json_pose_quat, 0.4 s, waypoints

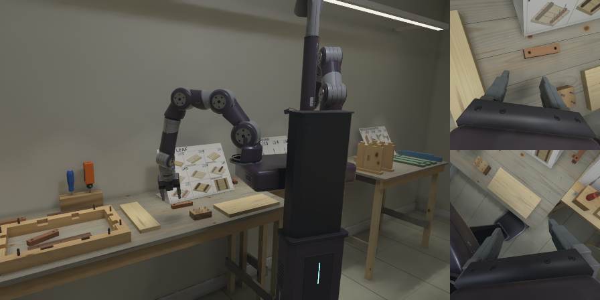R 314 -161 1152, 14 39 -91, 89 -45 -5, 94. L 345 444 911, 40 -16 -90, -17 -98 9, 64. Base. Camera -1034 649 1414, 93 -32 -20, -32 -95 2
{"right": {"position": [0.314, -0.161, 1.152], "rotation": [0.132, -0.835, -0.508, -0.165], "gripper": 0.094}, "left": {"position": [0.345, 0.444, 0.911], "rotation": [0.064, 0.973, -0.073, 0.209], "gripper": 0.064}, "base": [0.000, 0.000, 0.000]}

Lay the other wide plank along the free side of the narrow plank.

{"right": {"position": [0.314, -0.160, 1.152]}, "left": {"position": [0.330, 0.580, 0.907], "rotation": [-0.026, 0.965, 0.110, 0.237]}}
